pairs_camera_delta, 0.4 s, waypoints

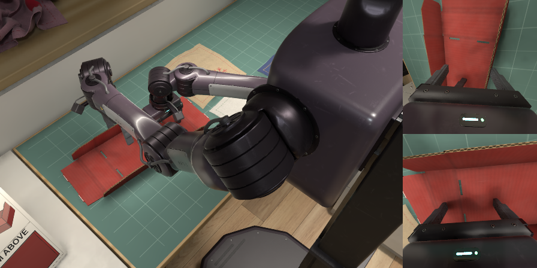R -120 -18 1230, -4 60 80, -74 51 -43, 110. L -242 -4 1144, 16 76 63, -64 -40 65, 101. Base. Camera 979, 3 -61 -79

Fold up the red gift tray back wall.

R: position x=+5 y=+16 z=+15 rotation rx=-0.9 ry=+0.4 rz=+0.0 | L: position x=+11 y=+19 z=+4 rotation rx=-0.8 ry=+0.3 rz=-0.9 grip=-5 | base forward=+0 left=+0 turn_left=+0.0
